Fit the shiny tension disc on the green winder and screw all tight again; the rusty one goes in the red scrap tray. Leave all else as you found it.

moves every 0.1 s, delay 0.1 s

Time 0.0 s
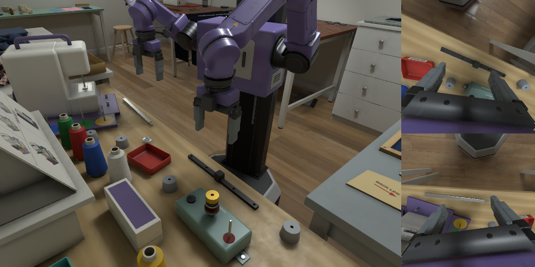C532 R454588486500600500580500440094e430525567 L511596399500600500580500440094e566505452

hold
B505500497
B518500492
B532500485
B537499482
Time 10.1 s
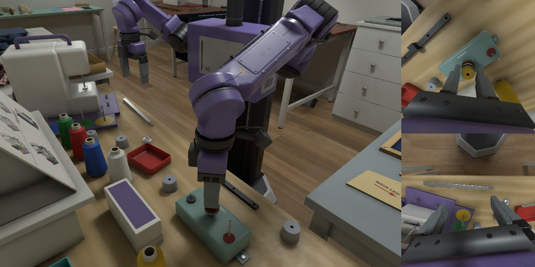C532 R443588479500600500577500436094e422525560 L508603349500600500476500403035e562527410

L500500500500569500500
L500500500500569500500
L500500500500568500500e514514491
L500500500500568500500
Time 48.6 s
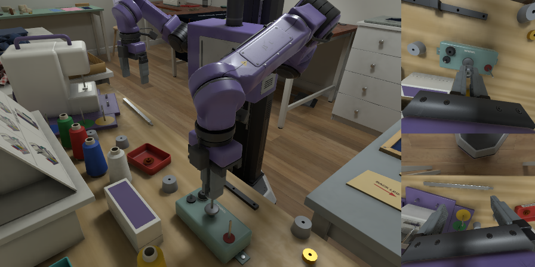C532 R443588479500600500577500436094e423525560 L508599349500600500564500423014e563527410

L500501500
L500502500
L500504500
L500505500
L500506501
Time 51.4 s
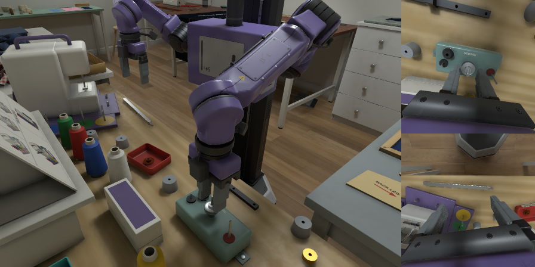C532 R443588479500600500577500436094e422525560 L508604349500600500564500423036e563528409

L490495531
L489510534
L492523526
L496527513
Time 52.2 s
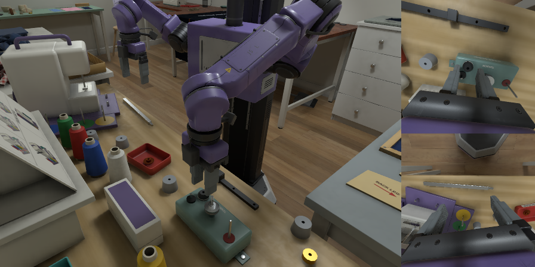C532 R443588479500600500577500436094e422525560 L504608362500600500564500423036e564522413

hold
L499509500e501505497
L499518500
L500521501
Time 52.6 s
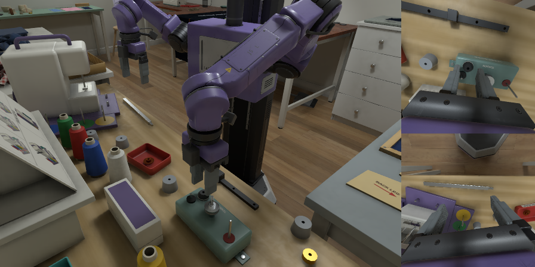C532 R443588479500600500577500436094e422525560 L504608363500600500564500423036e564523412

L500517500
L500510500
hold
hold
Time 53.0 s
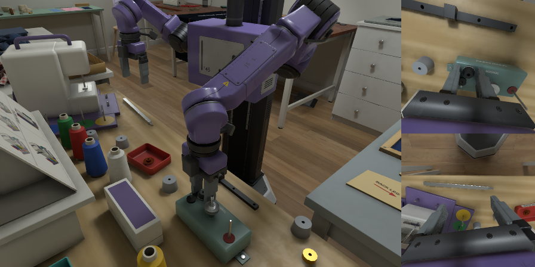C532 R443588479500600500577500436094e422525560 L503615363500600500564500423036e563526411

hold
L500499500500500500485
hold
hold
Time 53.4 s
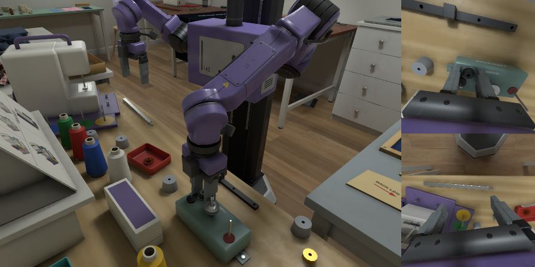C532 R443588479500600500577500436094e423525560 L504615363500600500564500423026e563526411

L500500501
hold
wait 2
L500485500
L501469499
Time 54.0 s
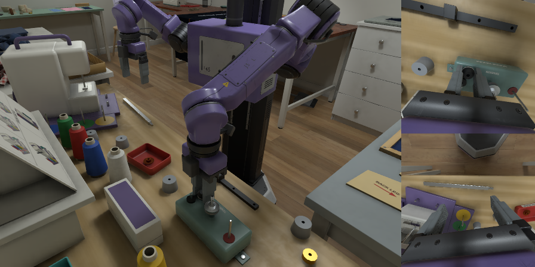C532 R443588479500600500577500436094e422525560 L504615363500600500564500423026e563525411

L502456495
L504455490
L507467476
L511483466
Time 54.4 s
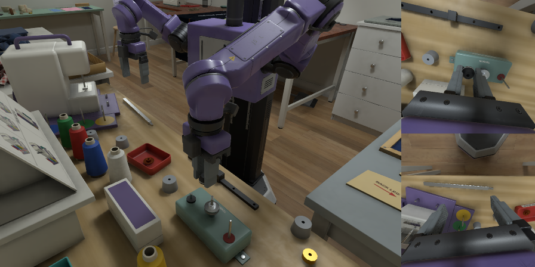C532 R443588479500600500577500436094e422525560 L504600360500600500564500423026e565521413

L511501468
L508510478
L504509490
L501504496
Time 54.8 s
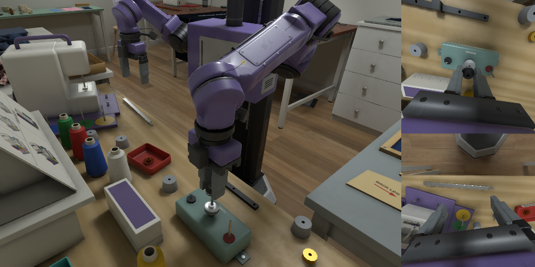C532 R443588479500600500577500436094e422525560 L508600350500600501564500423026e563526410

hold
L500500500
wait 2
L500501500
L500503500
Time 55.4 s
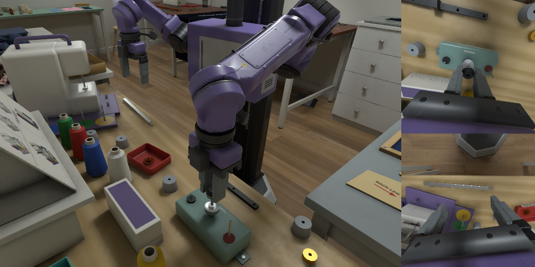C532 R443588479500600500577500436094e423525560 L508600349500600500564500423026e563527410

L500506500
L500507500e503504497
L500507501
L500505500
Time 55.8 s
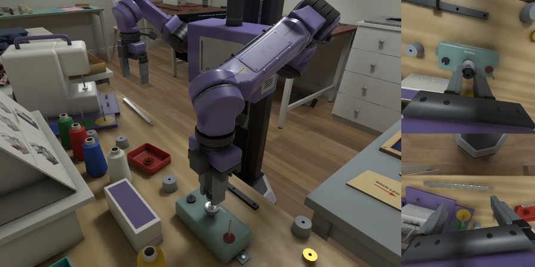C532 R443588479500600500577500436094e422525560 L508602349500600500564500423026e563527409

hold
hold
hold
L500505501
L500510501
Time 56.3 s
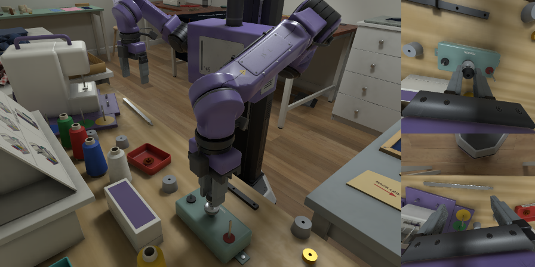C532 R443588479500600500577500436094e422525560 L508603349500600500564500423026e564528409

L500512500
L500509499
hold
L501501500500500500510
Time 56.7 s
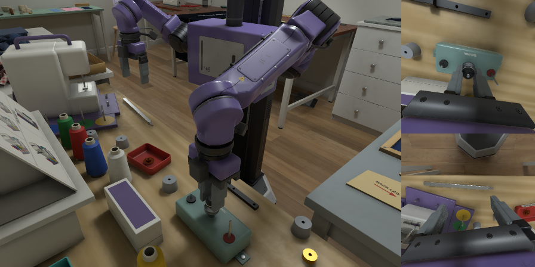C532 R443588479500600500577500436094e422525560 L508607349500600500564500423026e563529408

hold
L500500500
hold
hold
hold
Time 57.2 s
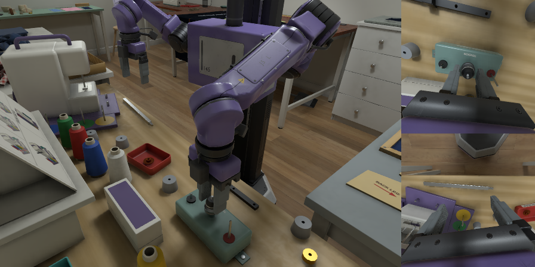C532 R443588479500600500577500436094e422525560 L508607349500600500564500423036e563529408

L500484501500499500500
L501470500500497500500
L504463499499493500500
L509470497500489500500
